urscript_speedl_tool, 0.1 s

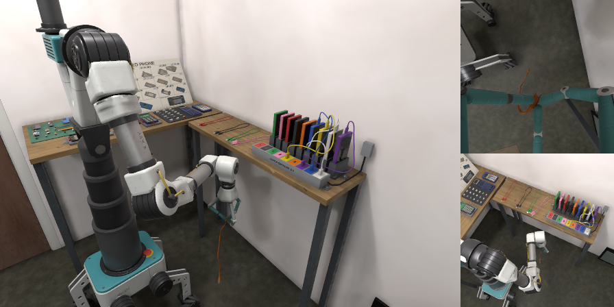R -6 805 861, 0 100 0, 98 0 -18, 8, tips 0 -12 167, 8 6 165, -7 6 165. Base. Camera 1358, 0 47 88, 100 0 0

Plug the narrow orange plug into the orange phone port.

speedl(in_tool([0.000, 0.000, 0.000, 0.00, 0.00, 0.00]), a=5)
rq_move(255)
set_thumb([0.000, 0.000, 0.000])
set_index([0.000, 0.000, 0.000])
set_middle([0.000, 0.000, 0.000])
set_base([0.000, 0.000, 0.00])
